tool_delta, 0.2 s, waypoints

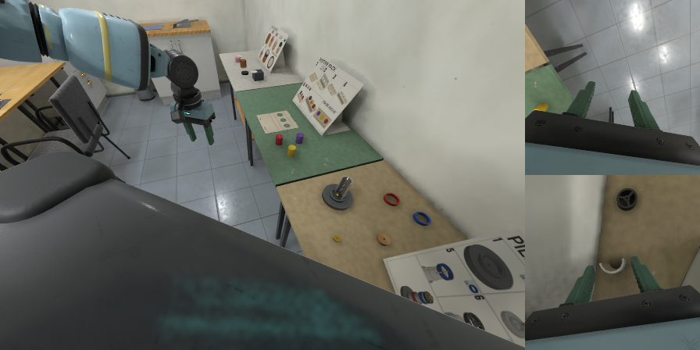R 741 514 11, 28 87 -40, -82 0 -57, 58. L -199 368 463, 0 100 0, -96 0 28, 55. Camera 629, 0 77 64, 100 0 0

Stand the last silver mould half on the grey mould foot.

R492499516500500499500 L500500500
